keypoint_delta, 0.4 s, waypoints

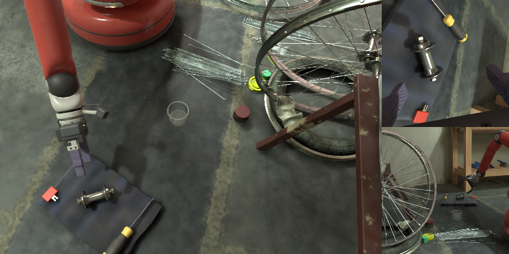R -274 739 262, 17 64 -75, 20 -77 -61, 110. Camera 911, 3 89 46, 100 -3 0

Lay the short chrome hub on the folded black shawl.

done
